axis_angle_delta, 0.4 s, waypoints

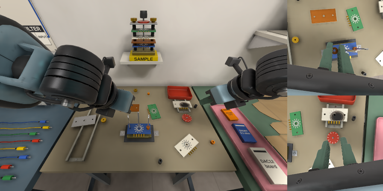R 492 -241 158, 48 13 -87, 27 -96 1, 24. L 451 69 175, 47 -17 -86, -32 -95 0, 12. Base. Head 0 43. Camera 217 0 443, 73 0 -68, 0 -100 0

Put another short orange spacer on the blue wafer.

right position: 0.0 0.0 0.0
left position: -2.0 -0.7 -0.7; rotation: 0.05 0.04 -1.00 0.6; gripper: 0.0
base: 0.0 0.0 0.0
head: 0.0 -0.1
